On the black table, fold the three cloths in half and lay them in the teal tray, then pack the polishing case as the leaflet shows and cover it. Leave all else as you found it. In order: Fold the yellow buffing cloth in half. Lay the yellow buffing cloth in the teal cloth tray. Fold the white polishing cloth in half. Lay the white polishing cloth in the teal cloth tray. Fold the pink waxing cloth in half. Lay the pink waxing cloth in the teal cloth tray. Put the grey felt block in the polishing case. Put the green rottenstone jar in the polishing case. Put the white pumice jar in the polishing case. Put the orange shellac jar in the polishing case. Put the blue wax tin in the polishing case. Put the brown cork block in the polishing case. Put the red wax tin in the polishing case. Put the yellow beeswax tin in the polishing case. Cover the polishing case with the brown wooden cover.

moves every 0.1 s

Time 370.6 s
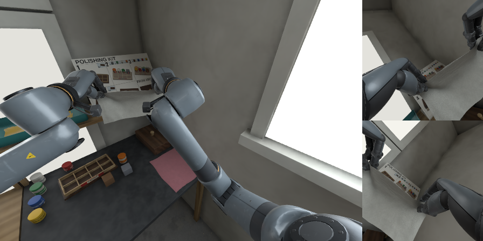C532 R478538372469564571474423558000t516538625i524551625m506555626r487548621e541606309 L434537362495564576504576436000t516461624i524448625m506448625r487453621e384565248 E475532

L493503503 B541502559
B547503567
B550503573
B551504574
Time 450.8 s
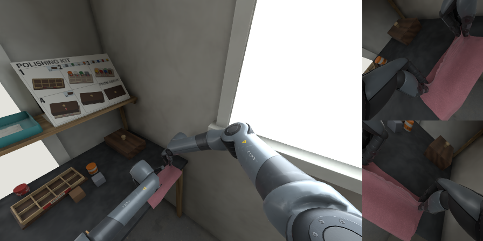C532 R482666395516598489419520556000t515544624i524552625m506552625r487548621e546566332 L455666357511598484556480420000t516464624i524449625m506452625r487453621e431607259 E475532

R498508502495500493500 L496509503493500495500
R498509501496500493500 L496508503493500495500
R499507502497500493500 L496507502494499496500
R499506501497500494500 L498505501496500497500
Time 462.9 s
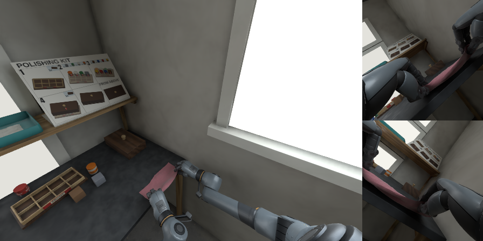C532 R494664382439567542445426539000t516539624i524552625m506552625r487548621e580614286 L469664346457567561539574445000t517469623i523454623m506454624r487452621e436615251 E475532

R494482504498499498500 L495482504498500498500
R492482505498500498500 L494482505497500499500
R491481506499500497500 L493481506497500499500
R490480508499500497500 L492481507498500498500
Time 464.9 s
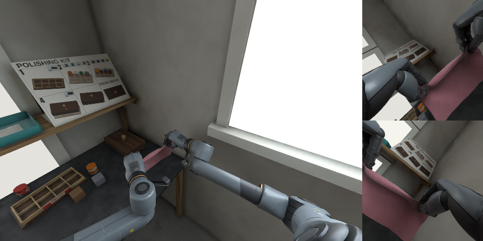C532 R482615386448572546446431548000t516539624i524552625m506553625r487548621e587605295 L452614355468572561535569437000t517469623i523454623m506454624r487452621e406599252 E475532

R498472495501504501500e502497503 L491472501501504501500
R497472496501504500500e500499503 L492473502501504501500e486486499
R497472495501504500500e498500503 L492473502501504500500e486486498
R497472495501504501500e498499503 L492472501502504500500e487487497
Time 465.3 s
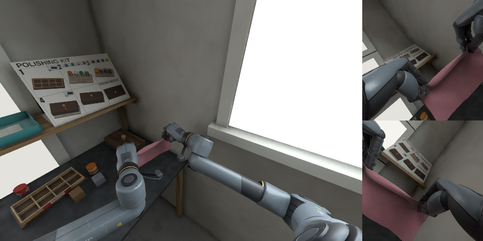C532 R481602384451571550450430550000t516539624i524552625m506553625r487548621e587604296 L448602355471571564530570435000t517469623i523454623m506454624r487452621e399593251 E475532

R498472495501504501500 L491472501502504500500e488488496
R497472495501504501500 L492472501501504500500e489487497
R497473494501504501500 L492472502501504501500
R497473495501504501500 L493473502501504501500
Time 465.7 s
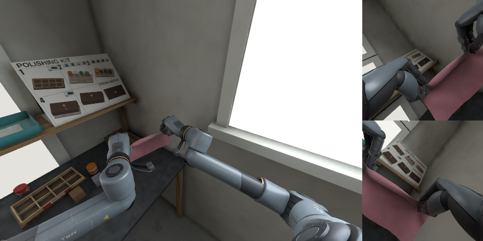C532 R480590382453570554454428552000t516539624i524552625m506553625r487548621e586603298 L445590356475570567526572435000t517469623i523454623m506454624r487452621e394587249 E475532

R497473495501504500500 L492473502501504500500
R497473495501504500500 L492472501501504500500
R497473494501504501500 L492473501501504500500t503476491e490485497
R497473495501504501500 L492474502501504501500e490484497
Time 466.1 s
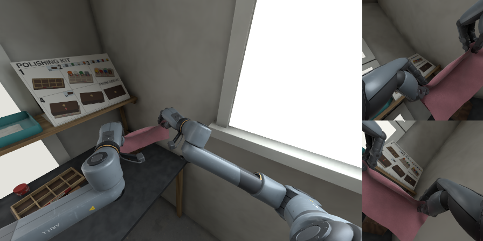C532 R479579380456569558458427554000t516539624i524552625m506553625r487548621e584602302 L442579357479569569522573435000t517469623i523454623m506454624r487452621e390582248 E475532

R497474495501504500500 L493474502501504501500e492486497
R497475495501504500500 L493474502501503500500e493487497
R497475495501504501500 L493475502501503500500e493487497
R497476495501503501500 L494476501501504500500e493486497
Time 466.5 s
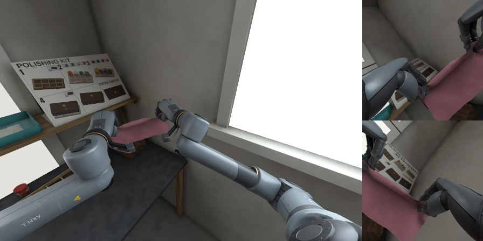C532 R478568378459567561462426555000t516539624i524552625m506553625r487548621e580600306 L439568358482568571518574435000t517469623i523454623m506454624r487452621e387576247 E475532

R497476495501503501500 L494476501501504500500
R497476495500504500500 L494476502501503500500
R497477495500504500500 L494476502501503500500
R497478495501503501500 L494478501501503501500
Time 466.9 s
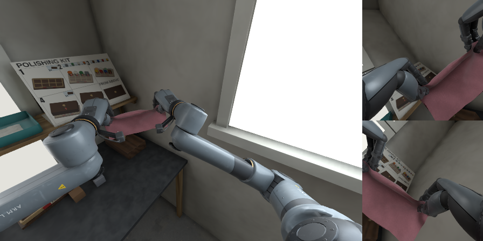C532 R477558376461567564465426557000t516539624i524552625m506553625r487548621e576596312 L436557359486567573514574435000t517469623i523454623m506454624r487452621e385571246 E475532

R497478496501503501500e492490511 L494479501501503501500
R498478496501503500500 L495478501502503500500
R498479496501503500500 L495479501501503500500
R497481496501503501500 L495481501501503500500
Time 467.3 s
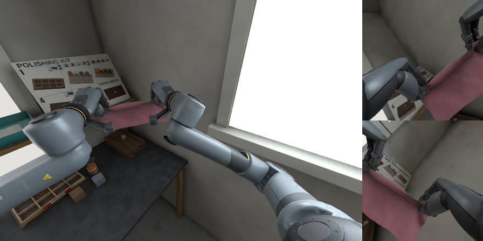C532 R476549374464566566468425557000t516539624i524552625m506553625r487548621e571593317 L434549359488566575510576435000t517469623i523454623m506454624r487452621e383567245 E475532

R497482496501503501500 L495482502501503500500e496487497
R497483497 L495483502501503500500e497488498
R498483497500502500500 L496483501
R498484497500503500500 L497483500501502500500
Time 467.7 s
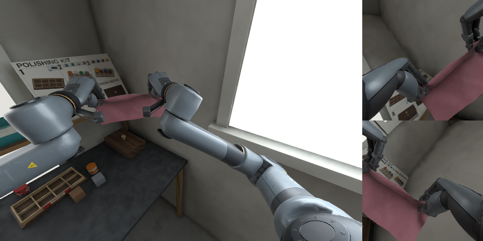C532 R475541373466565568471424558000t516539624i524552625m506553625r487548621e567589320 L432541360491565576508576436000t517469623i523455623m506454624r487452621e382562244 E475532

R498485496 L497485500501502501500
R498488497501502501500 L497489500500502501500
L498494500500501500500
R500499500500500500500
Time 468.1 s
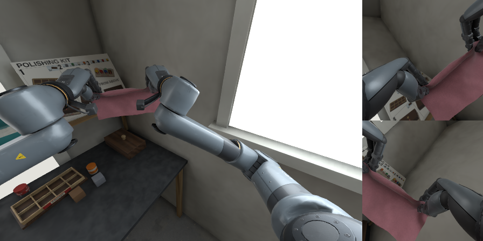C532 R474536372467564569473423558000t516539624i524552625m506553625r487548621e563586323 L431536360493564576506577436000t517469623i523455623m506454624r487452621e382559244 E475532

hold
hold
L500500500
hold
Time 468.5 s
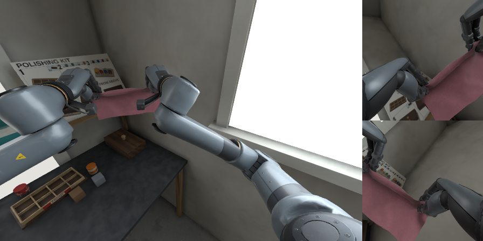C532 R474536372467564569473423558000t516539624i524552625m506553625r487548621e563586323 L431536360493564576506577436000t517469623i523455623m506454624r487452621e382560243 E475532

hold
hold
R501500500
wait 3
B501500503
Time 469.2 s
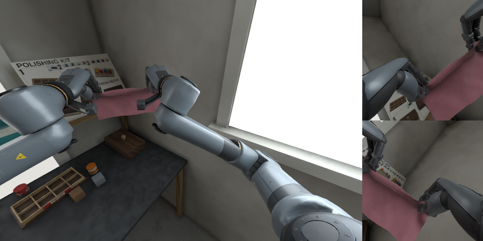C532 R474536372467564569473423558000t516539624i524552625m506553625r487548621e564586323 L431536360493564576506577436000t517469623i523455623m506454624r487452621e382560244 E475532

B506500511
B513500524
R497501501 B519501538
L495502502 B525501550
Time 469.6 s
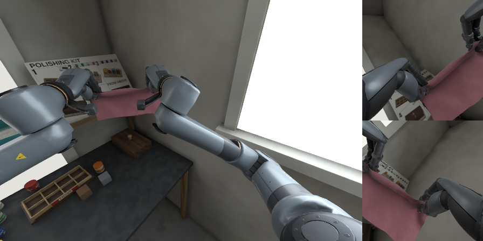C532 R474536372467564569473423558000t516539624i524552625m506553625r487548621e562586323 L431536360493564576506577436000t517469623i523455623m506454624r487452621e381560244 E475532

B530502559
R497500500 B534502565
B537503571
L499500499 B539503574
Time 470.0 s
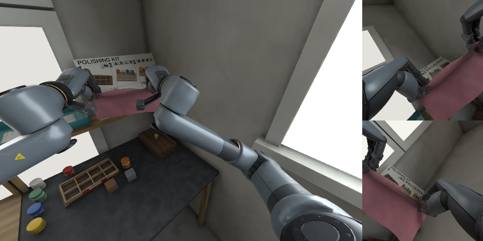C532 R473536372467564569473423558000t516539624i524552625m506553625r487548621e563586323 L431536360493564576506577436000t517469623i523454623m506454624r487452621e381560243 E475532

L498500500 B540503577
R498500500 B540503576
R498499499 B539503574
B537503569
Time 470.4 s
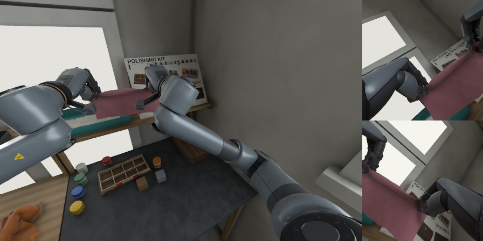C532 R473536372467564569473423558000t516539624i524552625m506553625r487548621e563586322 L431536360493564576506576436000t517469623i523454623m506454624r487452621e382559243 E475532

R501499498 B533502562
B529502554
Rt505530487 B524501544
L503499498 B518501533
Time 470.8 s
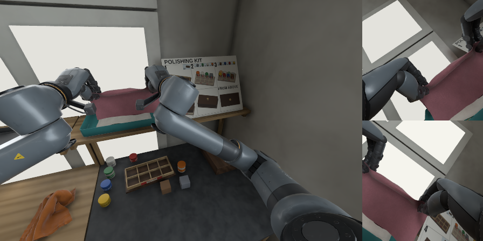C532 R473536372467564569473423558000t516539624i524552625m506553625r487548621e564586322 L431536360493564576506577436000t517469623i523454623m506454624r487452621e382559243 E475532

R503499499 B511501521
B505501510
R504498498 L504498499
hold
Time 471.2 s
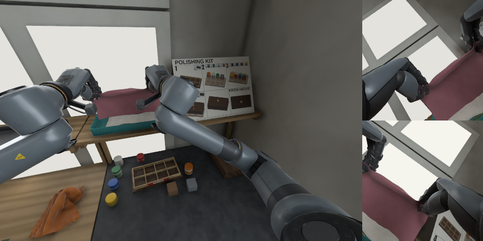C532 R474536372467564569473423558000t516539624i524552625m506553625r487548621e564586323 L431536360493564576506577436000t517469623i523454623m506454624r487452621e382560243 E475532

hold
hold
hold
B500500500
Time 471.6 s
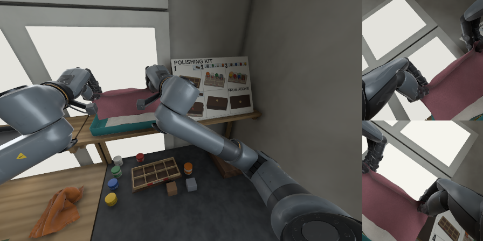C532 R474536372467564569473423558000t516539624i524552625m506553625r487548621e564586323 L431536360493564576506577436000t517469623i523454623m506454624r487452621e382560244 E475532

hold
hold
hold
hold
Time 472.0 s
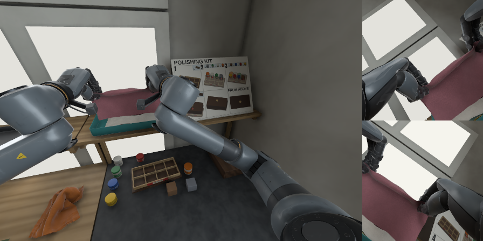C532 R474536372467564569473423558000t516539624i524552625m506553625r487548621e563586323 L431536360493564576506577436000t517469623i523454623m506454624r487452621e382560244 E475532

hold
hold
hold
hold
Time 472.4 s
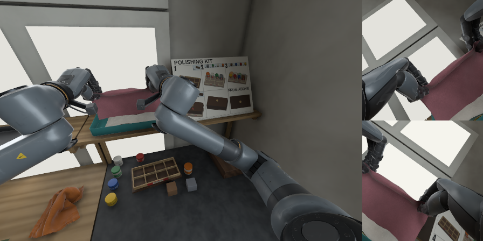C532 R474536372467564569473423558000t516539624i524552625m506553625r487548621e564586323 L431536360493564576506577436000t517469623i523454623m506454624r487452621e382560244 E475532

hold
hold
hold
hold
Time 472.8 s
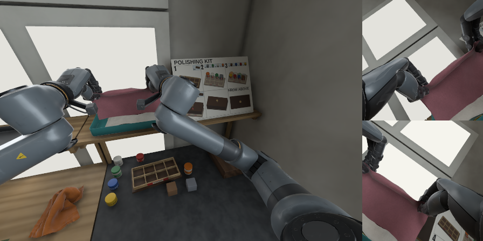C532 R474536372467564569473423558000t516539624i524552625m506553625r487548621e564586323 L431536360493564576506577436000t517469623i523454623m506454624r487452621e382560244 E475532

hold
R499500503 L499500503
R497500507 L497500507
R496500510 L496500510
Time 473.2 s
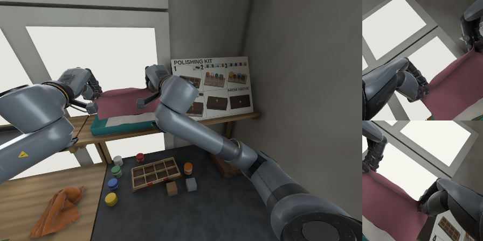C532 R473536373467564569473423558000t516539624i524552625m506553625r487548621e563586323 L431536362493564576506577436000t517469623i523454623m506454624r487452621e382560245 E475532

R496500511 L495500511
R495501511 L495500511
R495501511 L495500511
R496501512501500500500 L495501511501500500500
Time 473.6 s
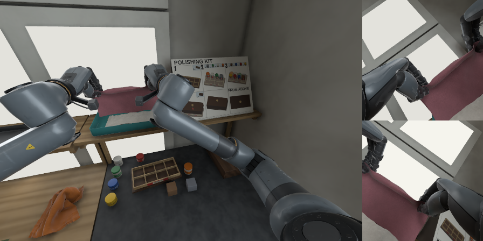C532 R471537378467564569473423558000t516539624i524552625m506553625r487548621e561586324 L429536367493564576506576436000t517469623i523454623m506454624r487452621e383560247 E475532

R496501512 L495501512
R495501513 L495501513
R495501514 L495501513501499500500
R495501514 L495502513
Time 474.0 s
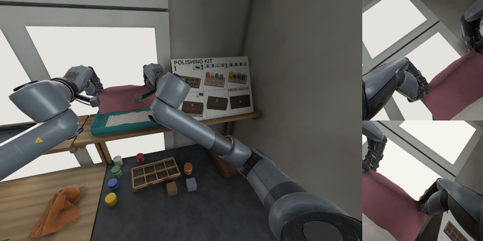C532 R469537384467564570473423558000t516539624i524552625m506553625r487548621e560585324 L427537372493563577506577437000t517469623i523454623m506454624r487452621e385561250 E475532

R495501514501500501500 L495503514
R496502514 L494502514501500500500e504499507
R496502515501499500500 L494502515
R495502515501499500500 L494502515501500500500
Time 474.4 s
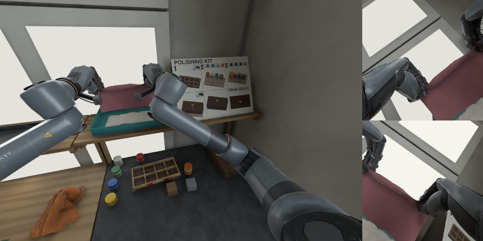C532 R467538390466563570473422557000t516539624i524552625m506553625r487548621e558585325 L424538379493563577506578437000t517469623i523454623m506454624r487452621e387561253 E475532

R495502516e497496502 L495502515501500501500
R495503516501500501500e497496502 L495503516
R495503516 L494503516501500500500
R495503517502500501500 L494503516502500500500
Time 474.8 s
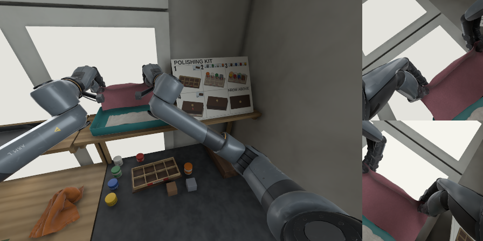C532 R464539397466562571473422556000t516539624i524552625m506553625r487548621e556583326 L422539386492562578506578438000t517469623i523454623m506454624r487452621e390562257 E475532

R495503518 L494503517
R495504518502500501500 L494504518502500500500
R495505518502500501500 L494504518503500500500
R496506518502500501500 L495505518503500500500
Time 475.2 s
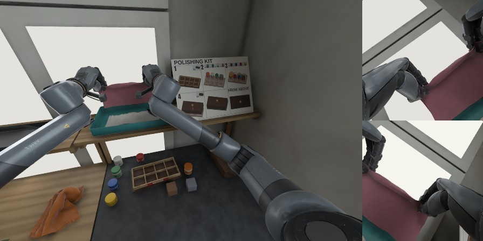C532 R462540405465560572474420554000t516539624i524552625m506553625r487548621e553583326 L420540393492560580506580441000t517469623i523454623m506454624r487452621e394564262 E475532

R496506518502500501500 L495506518
R495506518502500501500 L495506518502500501500
R495506517502500501500 L495507517503500501500
R496507516502500501500 L495508516
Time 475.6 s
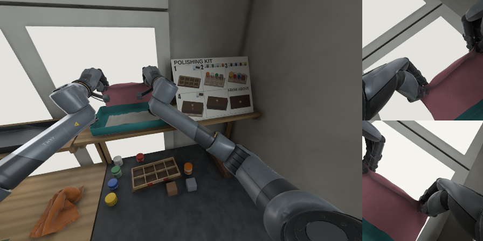C532 R460543413465557574475418552000t516539624i524552625m506553625r487548621e549584326 L418543401492557582505582443000t517469623i523454623m506455624r487452621e400566267 E475532

R496509516 L495509515e512502510
R497510515501500500500 L496510515e513502510
R497512514 L496512515e515505510
R497515513 L496515513501500500500e514507509
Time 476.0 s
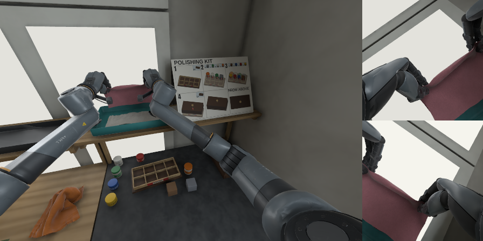C532 R458547420464556575476417551000t516539624i524552625m506553625r487548621e546584326 L416548408492556582505583444000t517469623i523454623m506455624r487452621e406568271 E475532

R497517511 L497516510
R499516504 L498516504
R501514497499500500500e505506497 L500514497499500500500
R504512489 L503512489498499500500
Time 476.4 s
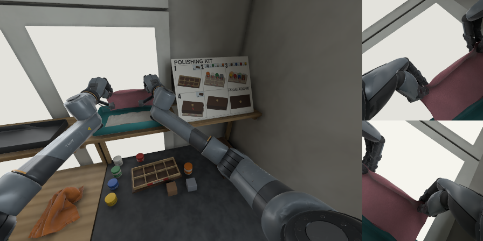C532 R457554422464557574476418551000t516539624i524552625m506553625r487548621e546586324 L415554410492556582505583444000t517469623i523454623m506455624r487452621e409571272 E475532

R505510483498500499500 L505511483498499500500
R505510482496500498500 L505510482496500500500
R504509483495500497500 L504509483495500499500
R504510485493500497500 L503509485493500499500
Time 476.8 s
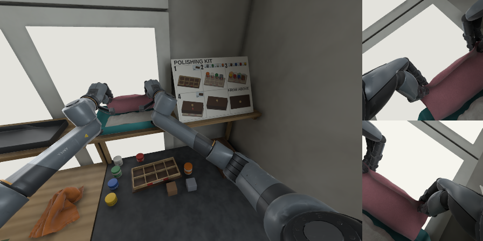C532 R459559415466561572474421555000t516539624i524552625m506553625r487548621e550589323 L417559404492560579506580440000t517469623i523454623m506455624r487452621e402573267 E475532

R504509486491500496500 L504510486490500499500
R505508486490500495500 L504508486489500499500
R505507486490500495500 L504507486489500499500
R503507487490500495500 L503507487489500499500
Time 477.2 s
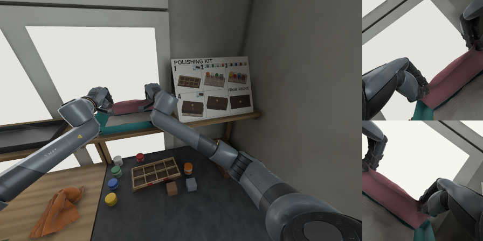C532 R461563409470572562469431565000t516539624i524552625m506553625r487548621e553588323 L419564397493572569507570429000t517469623i523454623m506454624r487452621e396568263 E475532

R503507489491500495500 L503506489489500499500e492482496
R503507491492500496500 L502507491490500499500e493482496
R502506492492500496500 L502506492491500499500
R502505492491500496500 L502506492491500499500
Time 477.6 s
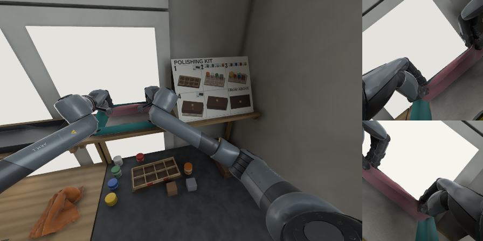C532 R462567404475581553465442573000t516539624i524552625m506553625r487548621e554586324 L420567393494581558508558419000t517469623i523454623m506454624r487452621e393561262 E475532

R502505492491500496500 L502505492491500499500
R502505493492500496500e501493503 L502505492491500499500
R502505493493500496500 L502505493491500499500
R503505493493500497500 L502504494492500500500
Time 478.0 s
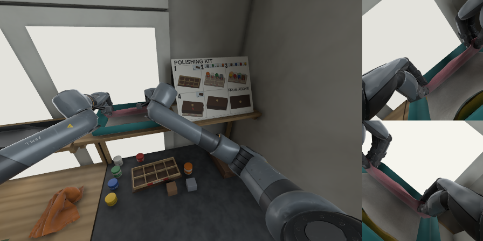C532 R463570401480588543462453580000t516539624i524552625m506553625r487548621e554584326 L421570389496588547509547412000t517469623i523454623m506454624r487452621e393556262 E475532

R503505494493500497500 L502505494492500500500
R502504494493500497500 L502505494492500499500
R501504494493500497500 L501504494493500499500
R501504495494500497500 L501504494494500499500
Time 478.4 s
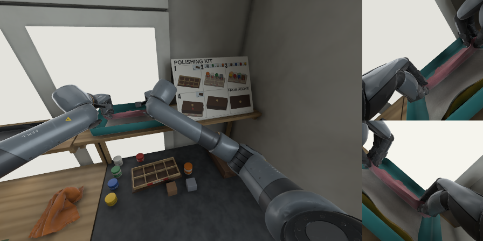C532 R464572398484593533460463584000t516539624i524552625m506553625r487548621e553583326 L422572386497593537510537408000t517469623i523454623m506454624r487452621e393554262 E475532

R501504495494500497500 L501503494494500500500
R502504495494500497500 L501503495494500500500
R502503496495500498500 L502503496494500500500
hold
